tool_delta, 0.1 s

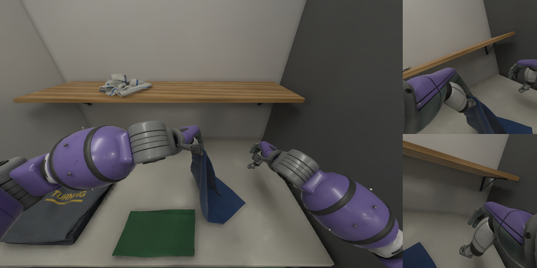R 204 388 392, -25 89 39, 39 -28 88, 55, tips 15 12 125, 21 81 125, 4 82 126, -12 82 121. L -3 300 342, 33 91 23, -14 29 -94, 0, tips 15 -41 124, 16 -56 125, 4 -53 124, -12 -49 122. Base. Head 0 34. Camera 1452, 0 56 83, 100 0 0

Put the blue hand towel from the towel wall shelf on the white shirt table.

R492475504492508512501t500500500i500500500m500500500r500500500 L500501501500500500500t504472486i503519492m500506497r500500500 B500500500 E500500
